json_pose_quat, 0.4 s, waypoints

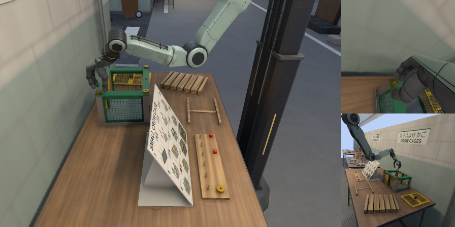R 736 39 220, 0 0 -100, 74 -68 0, 39, tips 18 26 149, 31 84 150, 7 85 150, -13 51 72. Base. Camera 559 1072 737, -13 -83 -55, -99 13 3
{"arm": {"position": [0.736, 0.039, 0.220], "rotation": [0.000, -0.916, -0.402, -0.001], "gripper": 0.039, "thumb": [0.018, 0.026, 0.149], "index": [0.031, 0.084, 0.150], "middle": [0.007, 0.085, 0.150], "ring": [-0.013, 0.051, 0.072]}, "base": [0.000, 0.000, 0.000]}

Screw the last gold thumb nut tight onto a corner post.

{"arm": {"position": [0.631, 0.147, 0.281], "rotation": [0.003, -0.839, -0.545, 0.001], "gripper": 0.041, "thumb": [0.020, 0.026, 0.149], "index": [0.031, 0.086, 0.150], "middle": [0.008, 0.086, 0.150], "ring": [-0.013, 0.049, 0.079]}}
